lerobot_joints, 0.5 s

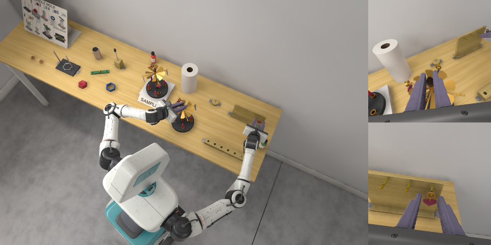R joints 76 22 -70 51 -124 36 17, 826 -167 111, 82 23 -53, 28 -96 0, 39. L joints 64 49 -43 130 -137 92 53, 545 202 232, 82 -8 -56, -11 -99 -1, 16. Torso joints 270. Base. Camera -15 -285 1642, 31 27 -91, 68 -73 2
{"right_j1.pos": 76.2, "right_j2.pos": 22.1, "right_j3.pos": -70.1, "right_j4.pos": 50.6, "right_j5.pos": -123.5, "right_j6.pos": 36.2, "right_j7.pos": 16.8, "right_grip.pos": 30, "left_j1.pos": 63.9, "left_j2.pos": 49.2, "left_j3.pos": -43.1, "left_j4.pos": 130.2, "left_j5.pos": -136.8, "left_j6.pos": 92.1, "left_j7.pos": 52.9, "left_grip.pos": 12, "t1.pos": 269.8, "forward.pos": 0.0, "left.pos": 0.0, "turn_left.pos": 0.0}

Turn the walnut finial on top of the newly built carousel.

{"right_j1.pos": 76.2, "right_j2.pos": 22.1, "right_j3.pos": -70.1, "right_j4.pos": 50.6, "right_j5.pos": -123.5, "right_j6.pos": 36.2, "right_j7.pos": 16.8, "right_grip.pos": 30, "left_j1.pos": 63.9, "left_j2.pos": 49.2, "left_j3.pos": -43.1, "left_j4.pos": 130.2, "left_j5.pos": -136.8, "left_j6.pos": 92.0, "left_j7.pos": 52.8, "left_grip.pos": 7, "t1.pos": 269.7, "forward.pos": 0.0, "left.pos": 0.0, "turn_left.pos": 0.0}
